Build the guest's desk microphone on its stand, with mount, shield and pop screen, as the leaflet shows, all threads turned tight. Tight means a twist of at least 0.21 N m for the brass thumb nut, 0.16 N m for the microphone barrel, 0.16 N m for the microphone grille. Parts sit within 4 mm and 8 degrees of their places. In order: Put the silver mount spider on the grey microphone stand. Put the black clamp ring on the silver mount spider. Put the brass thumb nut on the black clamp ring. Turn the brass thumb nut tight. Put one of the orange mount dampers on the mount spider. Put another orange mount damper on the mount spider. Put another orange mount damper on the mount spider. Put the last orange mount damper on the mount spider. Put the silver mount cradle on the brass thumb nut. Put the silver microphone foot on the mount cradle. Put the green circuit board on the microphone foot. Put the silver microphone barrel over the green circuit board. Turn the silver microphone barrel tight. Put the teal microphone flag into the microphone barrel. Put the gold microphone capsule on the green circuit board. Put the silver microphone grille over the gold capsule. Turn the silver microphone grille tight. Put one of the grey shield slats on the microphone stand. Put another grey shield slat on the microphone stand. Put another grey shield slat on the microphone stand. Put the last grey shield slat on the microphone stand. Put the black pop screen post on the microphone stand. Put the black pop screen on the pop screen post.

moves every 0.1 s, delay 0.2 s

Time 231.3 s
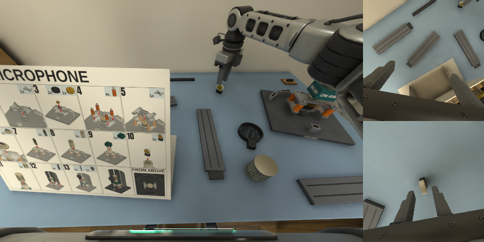C550 R544579370499600499572501569034e573524304 L450505336518597518570500429110e402487276 E500550

R501512500
R500507500
hold
hold
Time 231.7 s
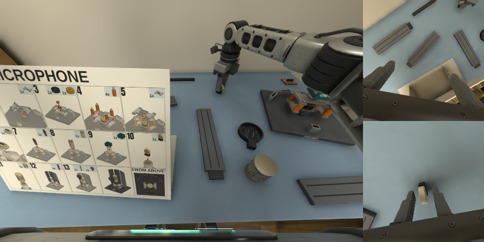C550 R544587370500600500570500571034e573528304 L450505336518597518570500429110e402487276 E500550

R500500500500499500473
hold
hold
hold
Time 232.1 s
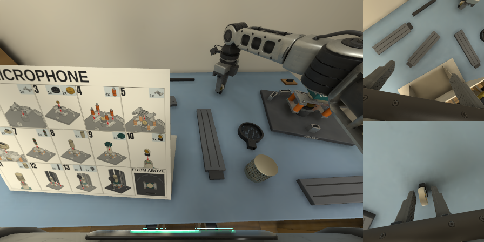C550 R544587370500600500570500572017e573529304 L450505336518597518570500429110e402487276 E500550

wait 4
R500501500
hold
hold
R500497500
R500492500
R503483499
R507475496500499500500
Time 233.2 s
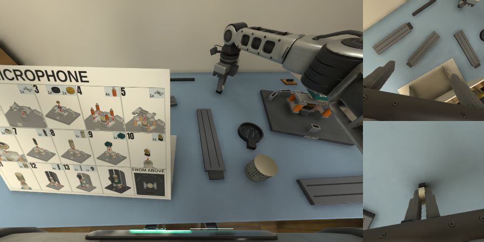C550 R544587370500600499570500572009e573529304 L450505336518597518570500429110e402487276 E500550

R517469492500497500500e520481491
R526467487500495500500
R533466483500493500500
R536465481500492500500
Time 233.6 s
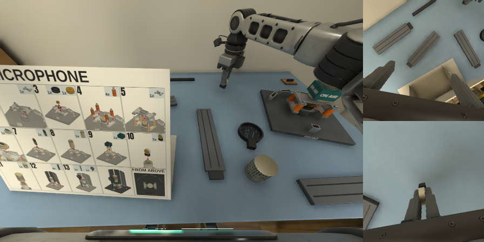C550 R548577368500600500568500573009e578523302 L450505336518597518570500429110e402487276 E500550

R538465480500492500500
R539467479499492500500
R539469478499492500500e527487478
R540470478499492500500e525488477
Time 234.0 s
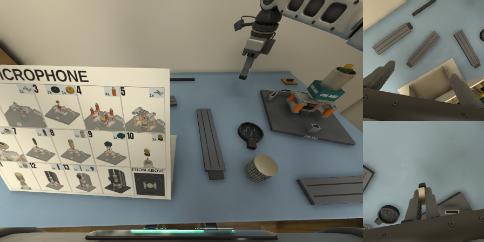C550 R563562360500600501559500580009e593516295 L450504336518597518570500429110e402487276 E500550

R541471477500491500500e524491477
R542472477500491500500e522493477
R542473478500491500500e519494478
R542474478499491500500e516494479
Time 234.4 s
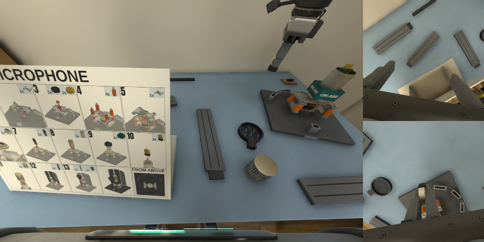C550 R581548350500600500548500587009e604512284 L450504336518597518570500429110e402487276 E500550

R544477477499491499500e515495479
R545480478500491499500e513492479
R543484480500492500500e511494480
R538488482500493500500e509495484
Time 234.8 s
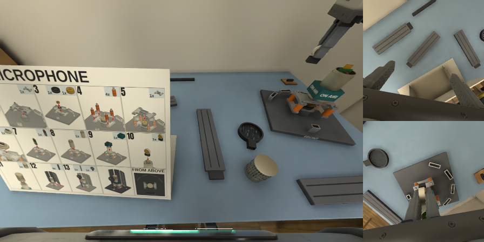C550 R600537340500600500536500593009e612509275 L450505336518597518570500429110e402487276 E500550

R526495488500495499500e506497488
R515501493500497499500e504499492
R506505497e503501496
R502505500
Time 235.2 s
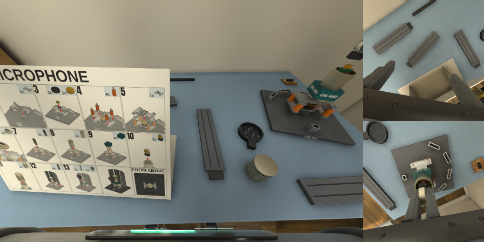C550 R615532333500600501526500597009e616507267 L450504336518597518570500429110e402487276 E500550

hold
hold
hold
R500500501498500501500
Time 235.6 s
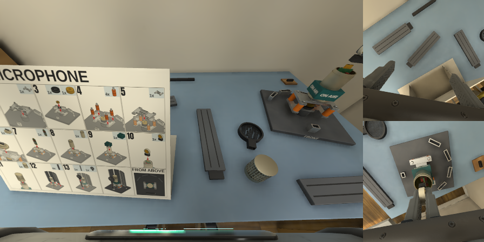C550 R617534332500600500525500597009e617508266 L450504336518597518570500429110e402487276 E500550

R500500502496500501500
R500500503496500501500
R500500503496500501500
hold
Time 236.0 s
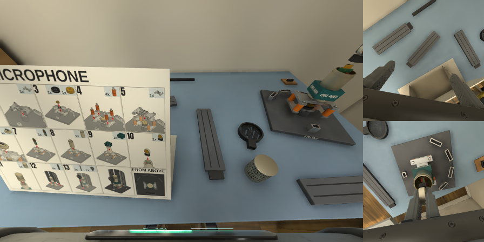C550 R617534333499600497525503597009e616507268 L450504336518597518570500429110e402487276 E500550

hold
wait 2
R501501501
R501503501
R501505500
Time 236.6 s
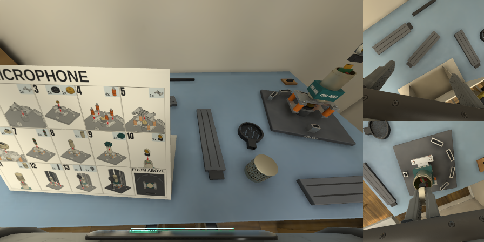C550 R617534333498600494525506597009e614506270 L450504336518597518570500429110e402487276 E500550

R500506500
R500506500
R500506500
R500506500
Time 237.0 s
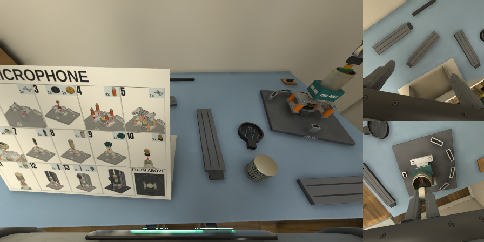C550 R618536334498600494525506597009e614507270 L450504336518597518570500429110e402487276 E500550

R500505500
R500505500
R500504500501500499500
hold
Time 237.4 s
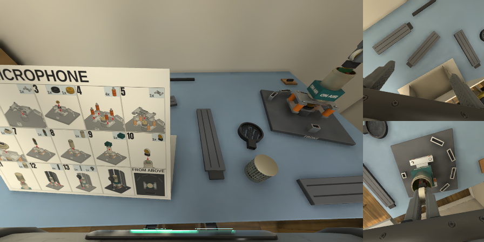C550 R618538334498600494525506597009e615508269 L450504336518597518570500429110e402487276 E500550

R500502500500500500500
hold
hold
hold
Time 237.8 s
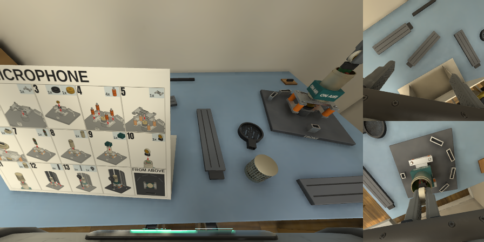C550 R618539334499600495525505597009e616509269 L450504336518597518570500429110e402487276 E500550

R501502500499500500515
hold
hold
R500500500
R500499500
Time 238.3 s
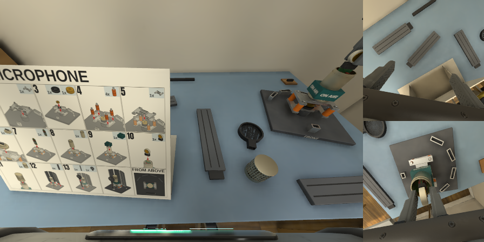C550 R618539334499600494525506597024e616509269 L450504336518597518570500429110e402487276 E500550

R500495500
R500490500
R499482500
R496478499500498500500e493484502
R488484495499493501500e495483497
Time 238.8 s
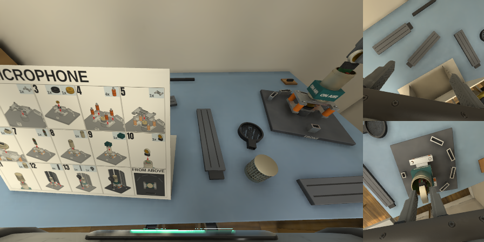C550 R618537334499600494525506597024e615508270 L450504336518597518570500429110e402487276 E500550

R478495490498487502500e501490492
R466509484497481502500e506497488
R458519479496477503540e509503487
R456523475495475505540e510509489
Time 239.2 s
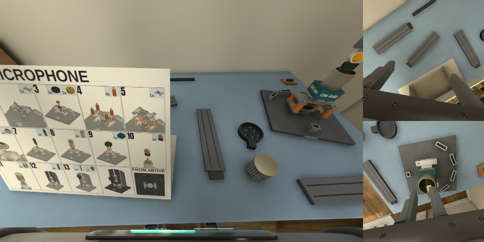C550 R613531332498600492514508599024e613503269 L450505336518597518570500429110e402487276 E500550

R457523472495474506536e509510492
R460523467495473506500
R463523463495473507500
R465522460495473508500
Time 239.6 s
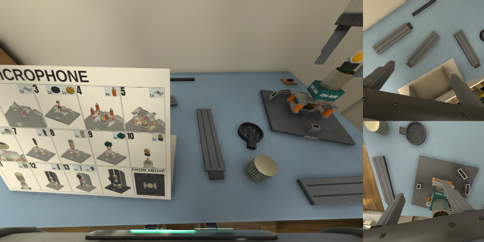C550 R594540321497599485477514596078e617505263 L450504336518597518570500429110e402487276 E500550

R465522459495473508500
R465523459496474508500
R465524460496474509500e504508495
R465526463496474510500e500503500
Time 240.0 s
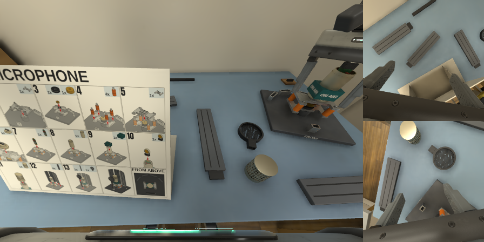C550 R578550304495597477439516578078e621511259 L450504336518597518570500429110e402487276 E500550

R464527465496475510500e499504505
R465528467496477510500
R468526470497479509500
R475520478498484507500
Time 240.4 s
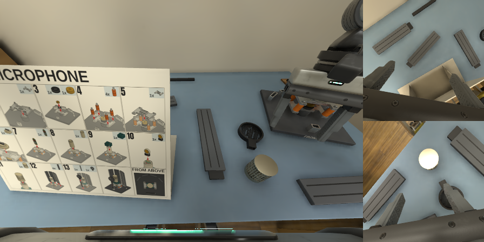C550 R563561288493595469413510548078e622514259 L450504336518597518570500429110e402487276 E500550

R484513486498490505500
R492506494499495503500
hold
hold
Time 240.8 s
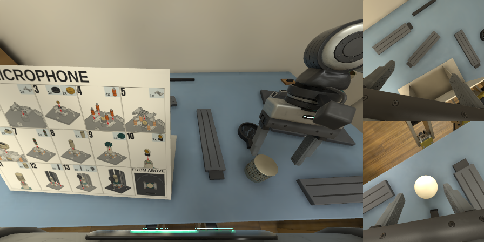C550 R552570277492593463403502525078e620515264 L450505336518597518570500429110e402487276 E500550

hold
R499505499
R499511498
R499516497501500501500
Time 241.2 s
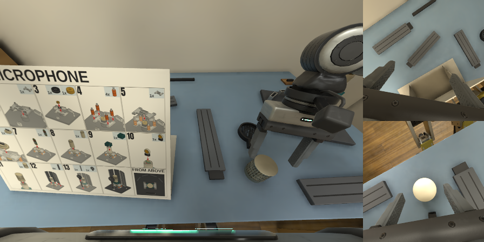C550 R552571277492593463403501524078e620515264 L450505336518597518570500429110e402487276 E500550

R499520497
R498520496
R499516497e499502502
R499510498
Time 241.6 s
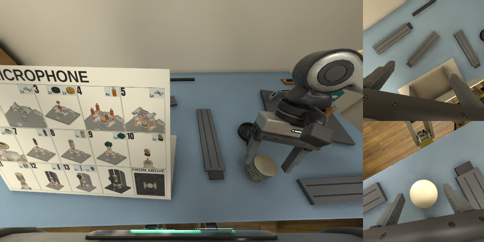C550 R551578276491593464403500524078e621518264 L450505336518597518570500429110e402487276 E500550

R500506499
hold
hold
R500500500500501500471
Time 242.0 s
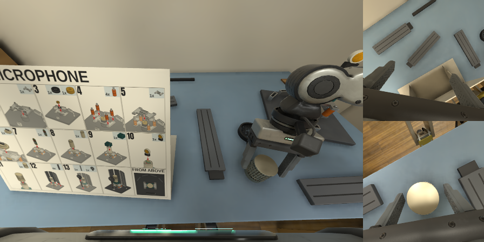C550 R551582275491593464403500524078e620519265 L450505336518597518570500429110e402487276 E500550

hold
hold
hold
hold
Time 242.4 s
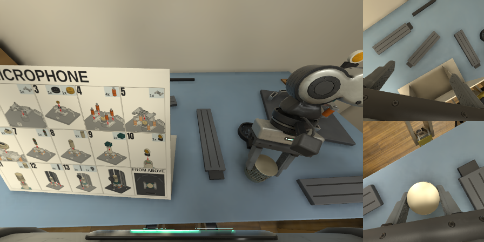C550 R551582275491593464403500524053e621519265 L450505336518597518570500429110e402487276 E500550

R500500500500500500495
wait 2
R500496500
R500490500
R502482502500501500500
R505475505501504499500
R512470512502510498500
